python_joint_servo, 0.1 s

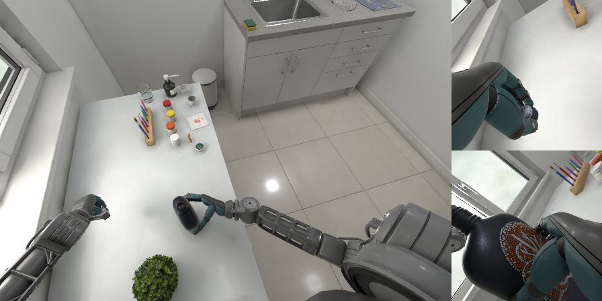R joints -21 14 -16 102 120 -30 -26, 403 -40 142, 13 99 -1, 99 -13 1, 96, tips 14 -12 122, 20 113 119, 3 112 123, -13 111 120. L joints 76 39 -105 85 43 -43 65, 632 177 124, 1 0 -100, -99 13 -1, 21, tips 15 -29 124, 21 -64 125, 4 -66 125, -13 -60 122. Torso joints 427. Base. Camera 210 -46 816, 38 -35 -85, -67 -74 0
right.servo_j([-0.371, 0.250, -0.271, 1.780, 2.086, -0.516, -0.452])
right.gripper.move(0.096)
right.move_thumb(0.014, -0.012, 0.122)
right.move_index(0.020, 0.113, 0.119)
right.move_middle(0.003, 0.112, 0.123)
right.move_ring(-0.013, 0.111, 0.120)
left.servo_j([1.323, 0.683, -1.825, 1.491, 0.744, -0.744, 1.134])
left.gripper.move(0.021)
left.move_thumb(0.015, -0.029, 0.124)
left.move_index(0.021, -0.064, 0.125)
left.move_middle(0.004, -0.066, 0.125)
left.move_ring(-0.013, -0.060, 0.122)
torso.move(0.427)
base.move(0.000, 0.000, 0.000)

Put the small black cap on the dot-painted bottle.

right.servo_j([-0.371, 0.251, -0.272, 1.783, 2.085, -0.514, -0.449])
right.gripper.move(0.095)
right.move_thumb(0.014, 0.024, 0.124)
right.move_index(0.021, 0.091, 0.125)
right.move_middle(0.004, 0.094, 0.125)
right.move_ring(-0.012, 0.097, 0.123)
left.servo_j([1.388, 0.730, -1.788, 1.637, 0.781, -0.887, 1.166])
left.gripper.move(0.006)
left.move_thumb(0.017, -0.055, 0.115)
left.move_index(0.020, -0.046, 0.119)
left.move_middle(0.005, -0.057, 0.121)
left.move_ring(-0.013, -0.059, 0.122)
